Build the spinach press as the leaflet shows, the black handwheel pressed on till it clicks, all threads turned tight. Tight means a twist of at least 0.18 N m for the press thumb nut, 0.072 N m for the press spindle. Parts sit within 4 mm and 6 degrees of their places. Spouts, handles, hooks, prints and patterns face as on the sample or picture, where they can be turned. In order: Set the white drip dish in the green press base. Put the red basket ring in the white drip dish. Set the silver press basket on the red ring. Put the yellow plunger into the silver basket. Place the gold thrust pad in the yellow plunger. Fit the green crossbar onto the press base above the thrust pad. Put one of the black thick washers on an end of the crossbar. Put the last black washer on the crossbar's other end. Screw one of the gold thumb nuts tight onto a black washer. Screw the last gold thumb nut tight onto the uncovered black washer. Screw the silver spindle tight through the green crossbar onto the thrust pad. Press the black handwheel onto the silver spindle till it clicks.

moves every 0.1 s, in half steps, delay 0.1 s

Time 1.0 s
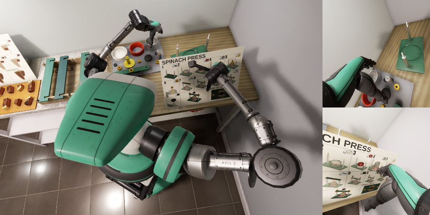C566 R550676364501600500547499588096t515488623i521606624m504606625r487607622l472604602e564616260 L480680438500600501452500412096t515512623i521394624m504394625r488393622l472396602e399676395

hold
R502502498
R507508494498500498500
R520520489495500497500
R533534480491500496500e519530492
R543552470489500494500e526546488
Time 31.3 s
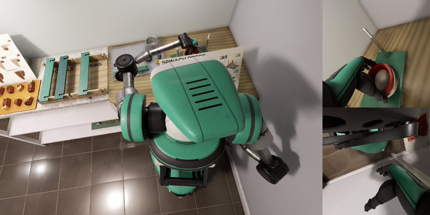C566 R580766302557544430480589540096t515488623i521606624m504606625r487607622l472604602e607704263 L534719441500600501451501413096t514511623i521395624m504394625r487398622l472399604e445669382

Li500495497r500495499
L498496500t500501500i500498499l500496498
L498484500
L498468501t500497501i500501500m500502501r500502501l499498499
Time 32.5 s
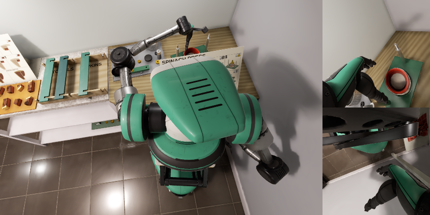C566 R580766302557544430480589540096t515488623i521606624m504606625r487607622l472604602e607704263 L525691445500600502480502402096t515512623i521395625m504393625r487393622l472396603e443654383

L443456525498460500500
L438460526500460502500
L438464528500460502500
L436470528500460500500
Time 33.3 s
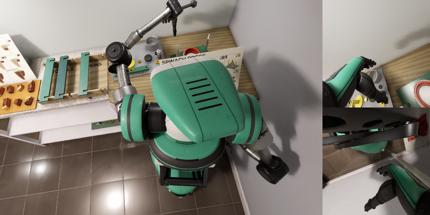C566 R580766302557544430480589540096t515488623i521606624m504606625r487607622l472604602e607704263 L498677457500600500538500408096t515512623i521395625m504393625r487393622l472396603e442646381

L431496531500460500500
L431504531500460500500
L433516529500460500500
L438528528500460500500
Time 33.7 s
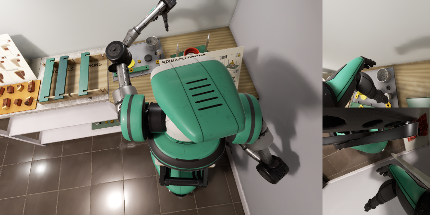C566 R580766302557544430480589540096t515488623i521606624m504606625r487607622l472604602e607704263 L483676463500600500564500423096t515512623i521395625m504393625r487393622l472396603e443646382

L444544526500460502500
L452556521500462502500
L461572517500466500500
L468586515500474500500e511532505
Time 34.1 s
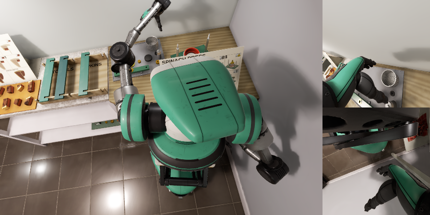C566 R580766302557544430480589540096t515488623i521606624m504606625r487607622l472604602e607704263 L472686468500600500583500444096t515512623i521395625m504393625r487393622l472396603e447651383

L479592511500486500500
L486586507
L493568502
L498544500500500500500
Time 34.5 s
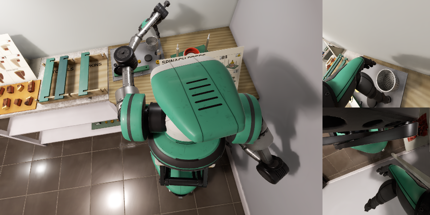C566 R580766302557544430480589540096t515488623i521606624m504606625r487607622l472604602e607704263 L468705470500600499588500452096t515512623i521395625m504393625r487393622l472396603e447659383

L500520498
hold
hold
L500500500
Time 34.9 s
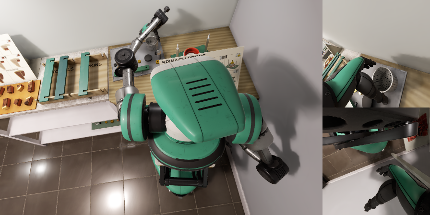C566 R580766302557544430480589540096t515488623i521606624m504606625r487607622l472604602e607704263 L468709470500600499588500452096t515512623i521395625m504393625r487393622l472396603e447660383

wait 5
Li501499500r500511501l501502501
Li502499500m501500500r500542495l502522507
Lm502500500r502564467l506553496
Li502500500m502500500r503552447l507562468
Lr502524452l504539454
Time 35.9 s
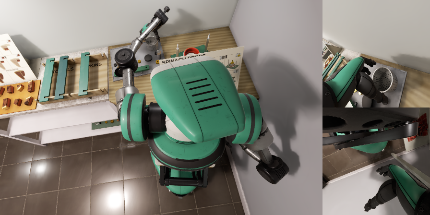C566 R580766302557544430480589540096t515488623i521606624m504606625r487607622l472604602e607704263 L468709470500600499588500452096t515512623i523395624m505393625r488449604l475435607e447660383

Ll502513462
Ll500500483
Lr500500498
Ll501500498
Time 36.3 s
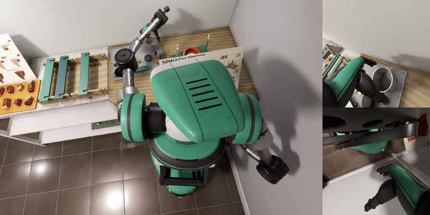C566 R580766302557544430480589540096t515488623i521606624m504606625r487607622l472604602e607704263 L468709470500600499588500452096t515512623i524396625m506393625r490460567l478462561e447660383

hold
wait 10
L500506500502500500500
L500514500
L500526500501500502500
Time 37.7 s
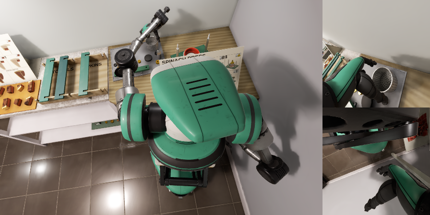C566 R580766302557544430480589540096t515488623i521606624m504606625r487607622l472604602e607704263 L468710470500600500588500452096t515512623i524396625m506393625r490460566l479461560e447661383

L500532500t500492501i500502500m500503500
L500530500t500489501i500504500m500505500
L500520500t500490501i500504500m500505500
L500510500t500492501i500500499m500505500
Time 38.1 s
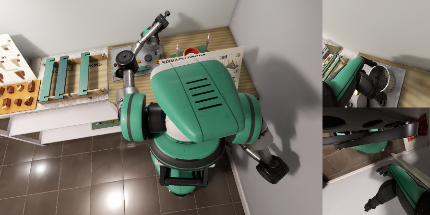C566 R580766302557544430480589540096t515488623i521606624m504606625r487607622l472604602e607704263 L467716470499600501588501452087t515502624i523403627m506398625r490460566l479461560e447664383

Lt500493500i500494498m500505500
Lt500498500m500505500
Lm500505500
Lm500505500
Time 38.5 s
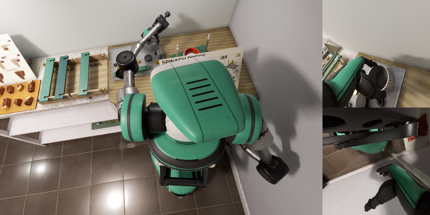C566 R580766302557544430480589540096t515488623i521606624m504606625r487607622l472604602e607704263 L468717470499600501587501452083t515501624i523400626m506405625r490460566l479461560e447664383

Lm500505500
Lm500505500
Lt500493501i500498499m500502500
Lt500484501i500502501m500505500r500500497l500500498e500492500
L502500500t500476500i500506501m500509499l501500497e502480500
Lt500475500i500507502m500511500r500500497e502468500
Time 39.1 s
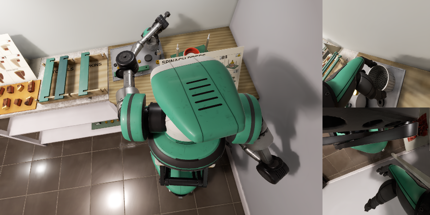C566 R580766302557544430480589540096t515488623i521606624m504606625r487607622l472604602e607704263 L468717470499600501587501452080t516499624i523401626m506406625r490460565l479461559e447662383

Li500507501m500514499r500500497l501500497e504464501
L500502500t501477499m500515499r500500497e506464499
Lr500500497l500500497e511460498
Lr500500497e515462499
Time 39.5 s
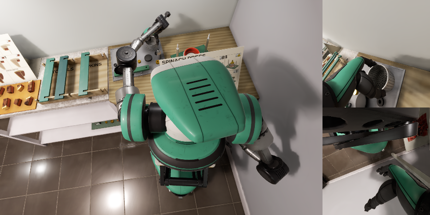C566 R580766302557544430480589540096t515488623i521606624m504606625r487607622l472604602e607704263 L468717470499600501588501452077t515497625i523404627m506405625r490460561l479461556e449654384

Le515466497
Lr500499497l501499498e517468498
Le521468497
Le525470498
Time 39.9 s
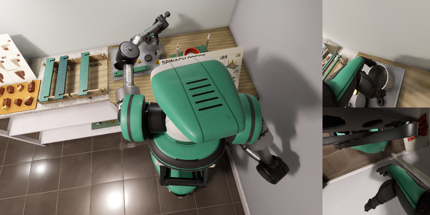C566 R580766302557544430480589540096t515488623i521606624m504606625r487607622l472604602e607704263 L468717470499600501588501452077t515497625i524403627m506405625r490460558l479461553e453647383

L502502500r500499499l500499499e528472496
Le519484498
L500502500
Lr499499499l500499499
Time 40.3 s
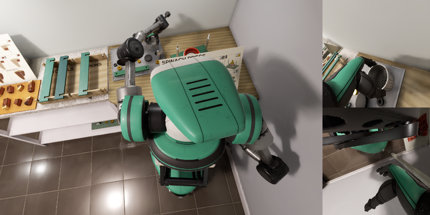C566 R580766302557544430480589540096t515488623i521606624m504606625r487607622l472604602e607704263 L468716470499600501588501452077t515496625i524403627m506405625r490459557l479460552e456643383

hold
hold
L500490500r500498499l500499499
L502472499500502500500e487496501
L509444498e479490495
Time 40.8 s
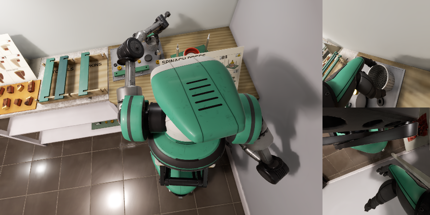C566 R580766302557544430480590540096t515488623i521606624m504606625r487607622l472604602e607704263 L468715470499600500588501452077t516497625i524403627m506405625r490457556l478458551e455642383

L516426492500506500500e475484494
L530422485500518500500e473472492
L544432478500532500500e473458485
L557442475500538500500e479458485
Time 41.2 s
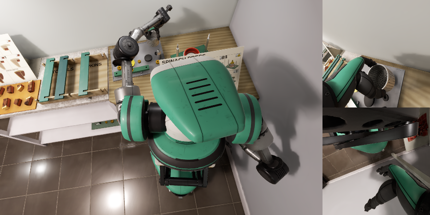C566 R580766302557544430480589540096t515488623i521606624m504606625r487607622l472604602e607704263 L473701468499600500583501444077t516497625i524403627m506405625r490457556l478458551e449637380

L565456470500538500500e487462485
L569470469500538500500
L571476468500540500500
L573484468500540500500
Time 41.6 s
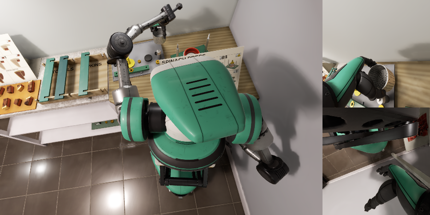C566 R580766302557544430480590540096t515488623i521606624m504606625r487607622l472604602e607704263 L486693462499600501564501423077t516497625i524403627m506405625r490457556l478458551e447630378

L576488467500538500500
L576492467500538500500
L576494467500538500500e505490495
L574496466500538500500e511488496
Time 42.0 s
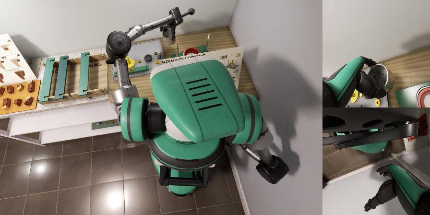C566 R580766302557544430480589540096t515488623i521606624m504606625r487607622l472604602e607704263 L502691455499600501539501408077t516497625i524403627m506405625r490457556l478458551e448628377

L574498466500538500500e511494498
L576498467500538498500e512498501
L576504467499540498500e516502504
L573512468500540500500
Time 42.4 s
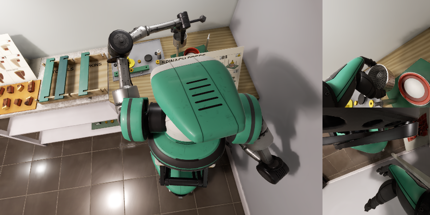C566 R580766302557544430480589540096t515488623i521606624m504606625r487607622l472604602e607704263 L516691449499600501516502401077t516497625i524403627m506405625r490457556l478458551e450627377

L567526469500538500500
L555542476500530500500
L541554483500522498500
L523550491500512498500
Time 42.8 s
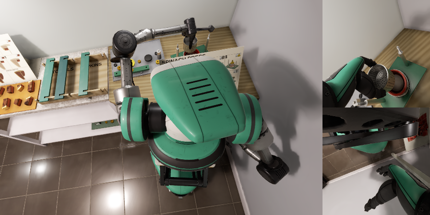C566 R580766302557544430480589540096t515488623i521606624m504606625r487607622l472604602e607704263 L532698442499600501487501401077t516497625i524403627m506405625r490457556l478458551e454632379

L507536496e509512506
L500518498500502500500e504502501
hold
Lt499478499i499506502m501516500
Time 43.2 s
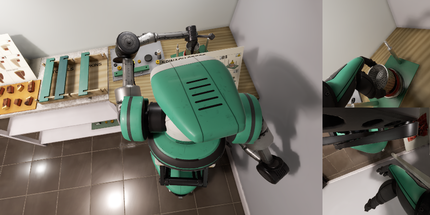C566 R580766302557544430480589540096t515488623i521606624m504606625r487607622l472604602e607704263 L534704441500600501483501401077t516497625i524403627m506405625r490457556l478458551e455633380

L500496502
hold
hold
L499502498500498500500
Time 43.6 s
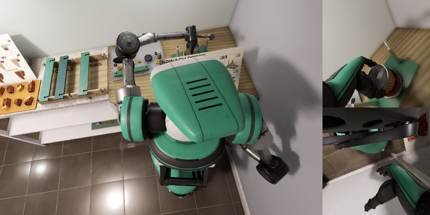C566 R580766302557544430480589540096t515488623i521606624m504606625r487607622l472604602e607704263 L534704441500600501483501401078t515497625i524402627m506405626r490457556l478458551e455633380

L497504497500496502500
L497508497
L500512500
L502520500
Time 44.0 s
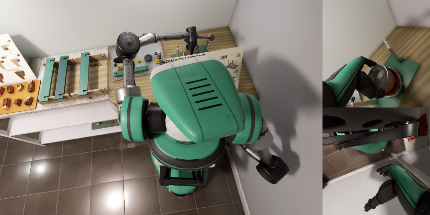C566 R580766302557544430480589540096t515488623i521606624m504606625r487607622l472604602e607704263 L533706441499600501485501401078t515497625i524402627m506405626r490457556l478458551e456634380

L501524502
L501524502
L502520500
L500512500
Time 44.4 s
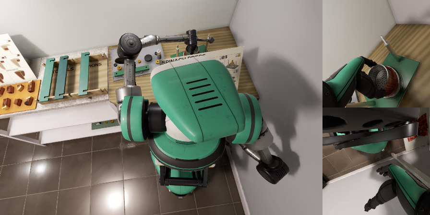C566 R580766302557544430480589540096t515488623i521606624m504606625r487607622l472604602e607704263 L534711441499600501485501401078t515497625i524402627m506405626r490457556l478458551e457637381

hold
Lt501478499i498507501m500515498
hold
Lt501483500i499505501m500511499
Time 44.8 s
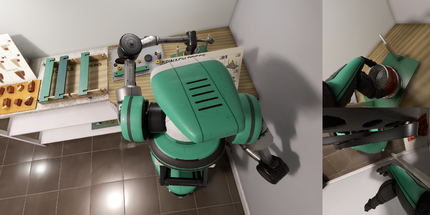C566 R580766302557544430480589540096t515488623i521606624m504606625r487607622l472604602e607704263 L534712441499600501485501401078t515497625i523403627m506406626r490457556l478458551e457637381

L500500500t500494500i500501500m500504500
Lt499500500i501498500m500499501
L502498500t499501500i501498500m500499501
Lt500502500m500498500
L500498500t500502500m500498500
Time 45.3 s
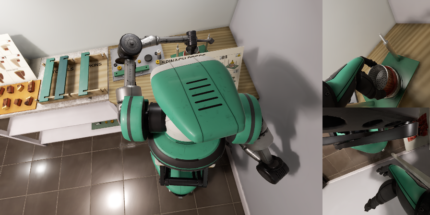C566 R580766302557544430480589540096t515488623i521606624m504606625r487607622l472604602e607704263 L534712442499600501485501401083t515500624i524401626m506403626r490457556l478458551e457637381

Lt500507500i500499500m500494500r500501501l500501501
Lt500511499i500495499m500494500r500501502l501503503
Lt500509499i500494498r500501505l500501504
L500498500t500503499m500498499r500503505l501502504
L500486500i500496499r500502506l500501505
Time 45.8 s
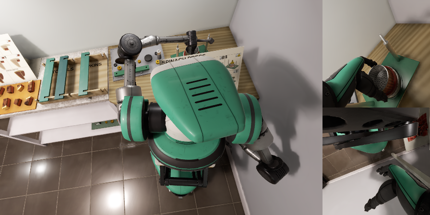C566 R580766302557544430480589540096t515488623i521606624m504606625r487607622l472604602e607704263 L534711442499600501485501401096t515511623i524398626m506397626r490458559l478460554e457637381

L496468499t500495501i500501500m500501499r500501506l501501505
L486444497t500490501i500507500m500507500e480468487
L472428497t500485501i500512500m500512500e467460482
L443426497498496500500i500511500m500512500e444464478
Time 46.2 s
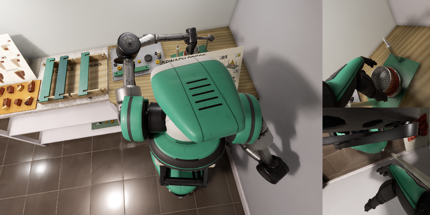C566 R580766302557544430480590540096t515488623i521606624m504606625r487607622l472604602e607704263 L532703441499600501485501401086t515503625i524402626m506401625r490460566l479461559e453631379

L415434494498494500500t500490500i500511500m500512500e424468474
L397452494500494500500t500489500i500512500m500512500e411476468
L388472494500492500500t500488500i500511500m500512500e407488466
L384492493498492500500t500489500i500511500m500512500e408500464
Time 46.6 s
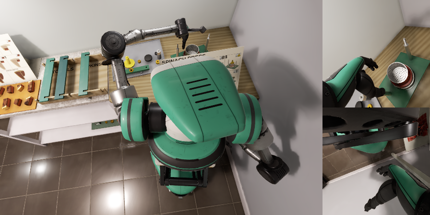C566 R580766302557544430480590540096t515488623i521606624m504606625r487607622l472604602e607704263 L514691440500600501489501401057t515489625i524417626m506417625r490459566l479461559e435626373

L382500494498494500500t499501500i500500499m501500500e409506458
L384506495498494500500t500490498i500506499m500505499r500500499l500500499e414512455
L384508495500492502500t502474493i499514497m500513496r500500497l500500498e422518455
L384506495500492502500t500497500i500504501m500505500r500501500l500500501e424520449
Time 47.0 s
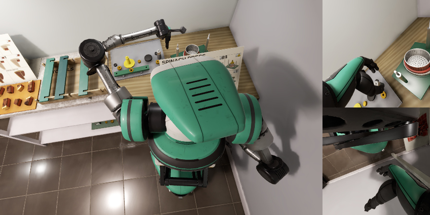C566 R580766302557544430480589540096t515488623i521606624m504606625r487607622l472604602e607704263 L490691439501600501494501400041t515480624i524424625m506424625r490459565l479461559e417629363

L384510493498494500500t500499500i500501500m500501500r500500501l500500501e427528445
L384508493498494500500t499512503i501496501m500496502r500500502e431530443
L384510493498492501500e438534442
L384508493500492502500m500499501e442542441
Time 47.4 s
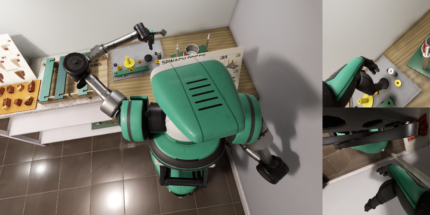C566 R580766302557544430480589540096t515488623i521606624m504606625r487607622l472604602e607704263 L465693437501600500499500400033t515476624i524428625m506428625r490460566l478461560e402635351

L384510493500494500500e448552442
L384512493500494500500
L388520494498492500500
L409538495
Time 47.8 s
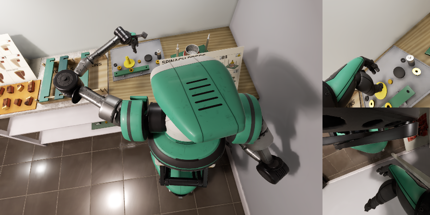C566 R580766302557544430480589540096t515488623i521606624m504606625r487607622l472604602e607704263 L444695436501600500503500400036t515478624i524428625m506427625r490460566l478461560e394643342

L433552498500496500500
L463548499
L485536501500498502500
L498520500
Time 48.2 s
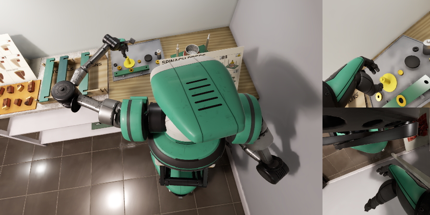C566 R580766302557544430480589540096t515488623i521606624m504606625r487607622l472604602e607704263 L429705435501600500506499400036t515479624i524428625m506427625r490460566l478461560e390650335

hold
hold
hold
L500506500
L500516500502500500500
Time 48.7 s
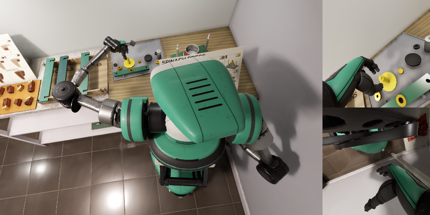C566 R580766302557544430480589540096t515488623i521606624m504606625r487607622l472604602e607704263 L428707435500600499507499400036t515479624i524428625m506427625r490460566l478461560e390650335

L500526500
L500532500t500496500i500501501m500503500
L500530500t500494500i500504501m500505500
L500524500m500505500
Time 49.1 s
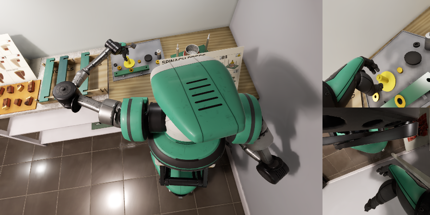C566 R580766302557544430480589540096t515488623i521606624m504606625r487607622l472604602e607704263 L428713435500600500507500400033t515477625i524429625m506429625r490460566l478461560e390652336

Lt500495500i500506500m500505500
Lt500496500i500507500m500505500
Lt500496500i500507500m500505500
Lt500496500i500507500m500505500
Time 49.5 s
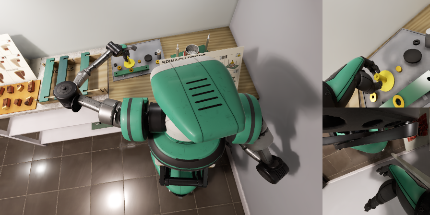C566 R580766302557544430480589540096t515488623i521606624m504606625r487607622l472604602e607704263 L428715435500600500507500400020t515471625i524436626m506435626r490460566l478461560e390652336

L500500500t500496500m500505500
Lt500500499i499502499m500506500
Lt500494498i499506498m500503498
Lt501483495i498510497m500506497r500500498l501500498
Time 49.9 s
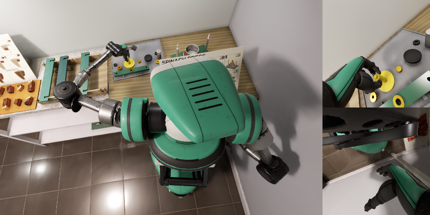C566 R580766302557544430480589540096t515488623i521606624m504606625r487607622l472604602e607704263 L428715435500600500507500400016t515471625i524439626m506440626r490460566l478461560e390652336

Lt503473490i498514495m499510494r500500497
Lt503477492i498512496m500508496l501500497
L500492500m500509496r500500497
L500480500t503478492i497513495r500500497l501500497
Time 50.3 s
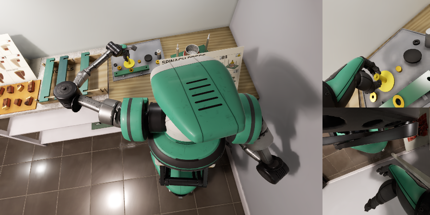C566 R580766302557544430480589540096t515488623i521606624m504606625r487607622l472604602e607704263 L428715435500600500507500400013t514468624i525441626m506440625r490460563l479461557e390652336

L506460499
L515438499500502500500t504477492m499510495r500500497l500500498
L531422501500504500500t504475491i496514495m499511495l500500498
L551416502500508500500t504473489i496515494m499512494r500499497l500500498
